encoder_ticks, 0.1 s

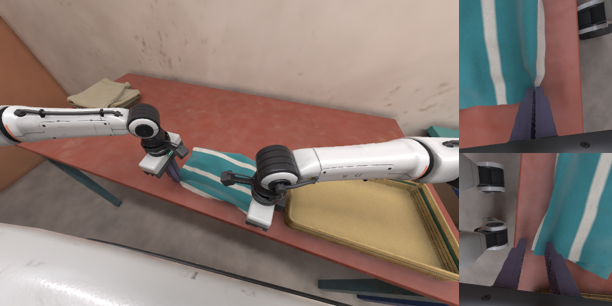R joints 84 19 -99 120 -101 84 21, 307 -31 819, 1 -1 -100, 99 -15 1, 32. L joints 86 62 -101 121 79 -78 -36, 382 257 814, 3 -1 -100, -99 11 -3, 2. Torso joints 325. Base. Head 12 50. Camera 145 16 1290, 63 13 -77, 21 -98 0
3002,2267,924,3417,897,3006,2285,32,3025,2749,902,3427,2952,1163,1643,2,325,0,0,2048,2183,2618

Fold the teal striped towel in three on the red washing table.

3001,2266,923,3414,896,3006,2284,32,3021,2748,900,3424,2950,1167,1643,0,325,0,0,2048,2182,2618
